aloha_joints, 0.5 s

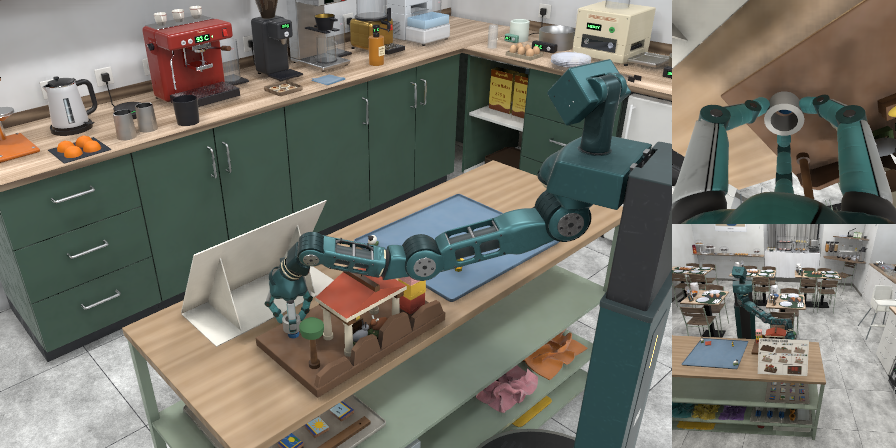R joints -41 68 39 -18 -70 -156, 595 408 75, 2 -2 -100, -96 -29 -1, 40, tips 0 -28 152, 25 14 152, -24 14 152. Torso joints 540. Base. Camera -361 1381 1111, 55 -68 -49, -79 -61 -4
[-0.723, 1.192, 0.680, -0.308, -1.226, -2.718, 0.27, 0.000, -0.028, 0.152, 0.025, 0.014, 0.152, -0.024, 0.014, 0.152, 0.540, 0.000, 0.000, 0.000]

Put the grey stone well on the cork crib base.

[-0.725, 1.175, 0.708, -0.308, -1.235, -2.719, 0.17, 0.000, -0.020, 0.150, 0.015, 0.007, 0.148, -0.014, 0.008, 0.148, 0.540, 0.000, 0.000, 0.000]
